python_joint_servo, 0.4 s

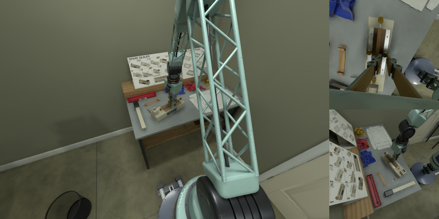R joints 13 42 113 -1 25 63, 723 -157 100, 0 -1 -100, -96 -27 0, 22. Torso joints 161. Camera 55 181 792, 65 -26 -71, -37 -93 0
arm.servo_j([0.221, 0.729, 1.968, -0.014, 0.442, 1.091])
arm.gripper.move(0.022)
torso.move(0.161)

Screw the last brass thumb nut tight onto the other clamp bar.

arm.servo_j([0.260, 0.741, 1.931, -0.005, 0.467, 1.045])
